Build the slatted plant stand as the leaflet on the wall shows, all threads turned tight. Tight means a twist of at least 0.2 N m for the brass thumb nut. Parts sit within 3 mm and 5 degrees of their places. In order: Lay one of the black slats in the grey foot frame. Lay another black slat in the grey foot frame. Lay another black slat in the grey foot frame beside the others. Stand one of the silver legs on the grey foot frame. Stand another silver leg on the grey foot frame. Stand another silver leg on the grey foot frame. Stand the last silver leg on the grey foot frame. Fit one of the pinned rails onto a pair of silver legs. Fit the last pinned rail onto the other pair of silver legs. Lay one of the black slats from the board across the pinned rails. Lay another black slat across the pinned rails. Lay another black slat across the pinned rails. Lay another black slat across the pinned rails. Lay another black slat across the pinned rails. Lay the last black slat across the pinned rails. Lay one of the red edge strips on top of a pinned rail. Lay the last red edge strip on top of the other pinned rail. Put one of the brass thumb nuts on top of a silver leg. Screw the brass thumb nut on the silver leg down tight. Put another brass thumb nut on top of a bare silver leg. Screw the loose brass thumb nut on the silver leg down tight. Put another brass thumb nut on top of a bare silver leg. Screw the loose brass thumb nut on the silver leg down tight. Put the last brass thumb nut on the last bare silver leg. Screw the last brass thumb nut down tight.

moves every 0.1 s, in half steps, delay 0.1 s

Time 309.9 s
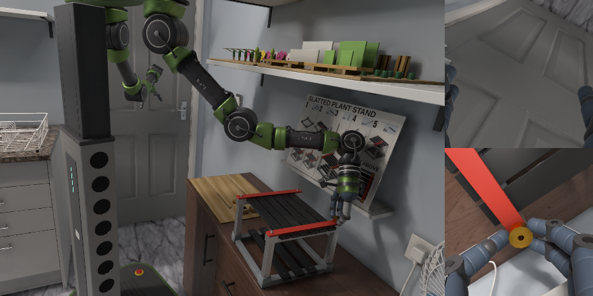C518 R597610441501600509519491598018t500482645i512517646m488517646e516547475 L381585737502588548426533442126t500575645i512426647m488426647e383554638

R497498499500496500500t500496500i500503500m500503500
R500498500502452499500t500496500i500504500m500504500
R500498500502404499500
R500498500502370499500t500498500i500503500m500504500
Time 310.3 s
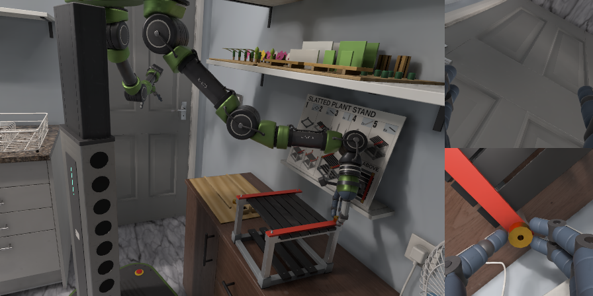C518 R597610441501600508520492598025t500478645i512520646m488520647e517547475 L381585737502588548426533442126t500575645i512426647m488426647e383554638

R499498498499356498500t500503500i500496500m500496500
R499498498499354498500
R499498498498360496500t500504500
R501498497498400496500t500502500i500499500
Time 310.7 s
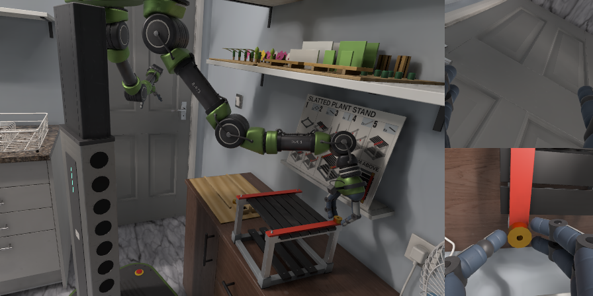C518 R597610442494600508444490582024t500479645i512520646m488519647e508555476 L381585737502588548426533442126t500575645i512426647m488426647e383554638

R499498498498454496500t500508497i500495498m500494498
R497498499500530500500t500513495i500490497m500490496
R495500498500590500500t500511496i500492497m500492497
R497498497500630500500i500492498m500491497
